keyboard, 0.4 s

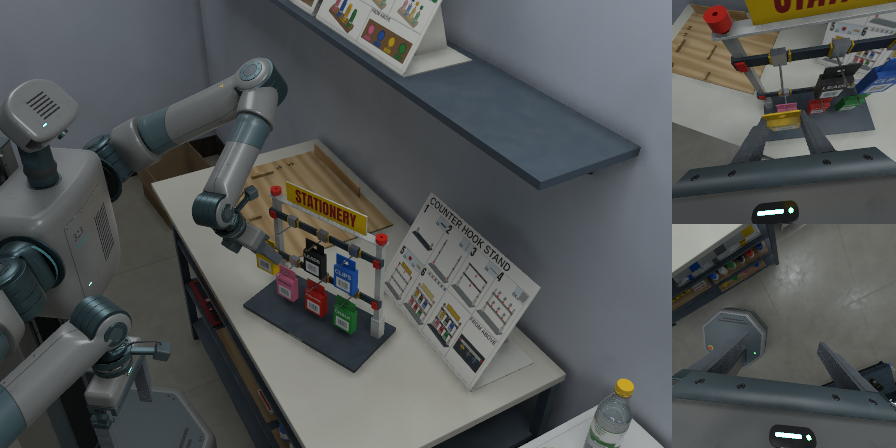R -362 986 722, 0 100 0, -12 0 -99, 128. L -172 1023 1250, 34 82 45, 80 0 -60, 55. Base. Camera 1999, 0 60 80, 100 0 0

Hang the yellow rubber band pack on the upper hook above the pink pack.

L> d3 f1 w3 x2
